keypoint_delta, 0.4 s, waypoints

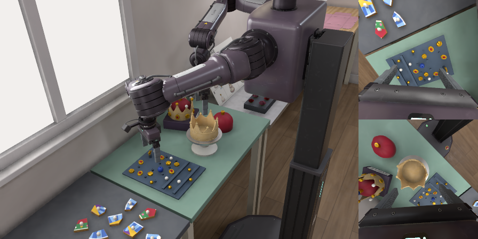R 54 717 1229, 0 100 0, 20 0 -98, 110. L -152 818 1061, 0 100 0, -47 0 88, 110. Base. Camera 966, -3 54 84, 100 5 0

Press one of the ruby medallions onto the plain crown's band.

R504524507507499460491499539 L493513513533499473463500530 B500500500
